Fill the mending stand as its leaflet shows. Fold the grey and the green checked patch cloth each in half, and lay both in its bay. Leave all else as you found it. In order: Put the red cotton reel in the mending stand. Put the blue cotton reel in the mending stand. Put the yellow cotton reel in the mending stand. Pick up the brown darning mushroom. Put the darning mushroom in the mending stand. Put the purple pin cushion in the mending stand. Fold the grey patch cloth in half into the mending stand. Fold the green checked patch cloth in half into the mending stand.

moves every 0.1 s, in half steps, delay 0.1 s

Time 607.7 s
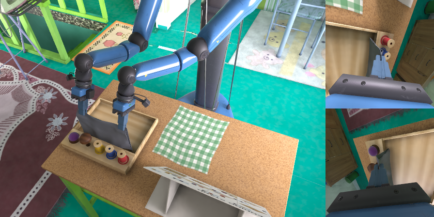C550 R404729440480589459538545581003e465697524 L450729418480589459462455419002e532678480

R520534543493500503500 L520536543493500503500
R522540545493500503500 L522540545493500503500
R524544545493500503500 L523542547493500503500
R524544545493500503500 L524544545493500503500
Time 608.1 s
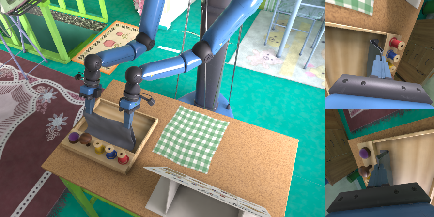C550 R408736448479587456538549578003e473703535 L454736427479587455463450422002e539688488

R522542545493500503500 L520544543493500503500
R519542540495500503500 L519542540495500503500
R519542538495500503500 L519542540498500502500
R519542538 L519542538496500501500
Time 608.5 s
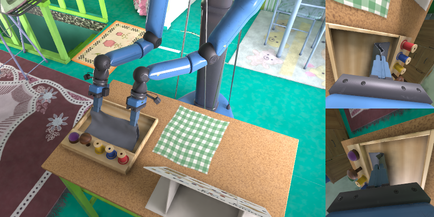C550 R413746457477585452536553576003e481708545 L458746436477585452464447424002e546695495

R517542538498500502500 L518542536496500501500
R518542536498500502500 L518542536498500502500
R516536532498500502500 L516538534498500502500
R513530527498500502500 L513530527498500502500
